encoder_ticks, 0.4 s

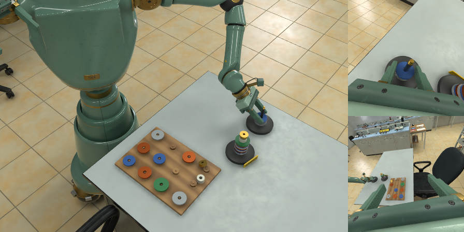R joints 94 54 -38 130 -116 91 3, 411 -130 580, 59 65 -48, 75 -66 4, 110. L joints -3 84 -41 98 20 -57 -42, 346 640 56, 42 58 -69, 82 -58 1, 46. Torso joints 348. Base. Camera 1210 119 1106, -66 12 -74, 19 98 0
3120,2660,1619,3529,726,3086,2083,110,2010,3000,1586,3162,2275,1403,1569,46,348,0,0,2048

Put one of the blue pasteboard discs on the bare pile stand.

3121,2659,1618,3529,725,3086,2084,110,2017,2969,1585,3135,2258,1412,1556,36,348,0,0,2048
